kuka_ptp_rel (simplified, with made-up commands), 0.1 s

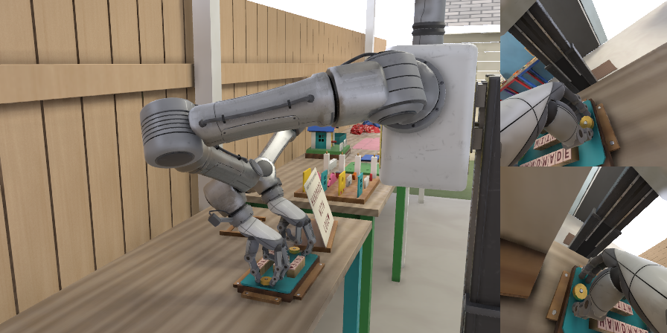R joints 70 41 -103 96 -66 64 65, 377 -105 41, 0 0 -100, -98 19 0, 47, tips 13 19 134, 26 82 135, 7 82 135, -11 44 71. L joints 72 41 -98 117 107 -63 -93, 379 103 42, 0 0 -100, 99 17 0, 20, tips 16 -32 134, 26 -68 136, 6 -68 135, -11 -43 65. Torso joints 839. Base. Camera -23 1091 543, 40 -89 -21, -91 -41 -1

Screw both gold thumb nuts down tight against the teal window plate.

R: GRIP(47.1)
L: PTP_REL {A1 0.14, A2 -0.24, A3 -0.16, A4 0.22, A5 -0.30, A6 -0.50, A7 -0.71}
L: GRIP(5.3)
L: SET_thumb({thumb_x -0.5, thumb_y 2.3, thumb_z 1.0})
L: SET_index({index_x 0.1, index_y -1.1, index_z 0.1})
L: SET_middle({middle_x 0.2, middle_y -1.0, middle_z 0.5})
L: SET_ring({ring_x 0.0, ring_y -0.5, ring_z -1.0})
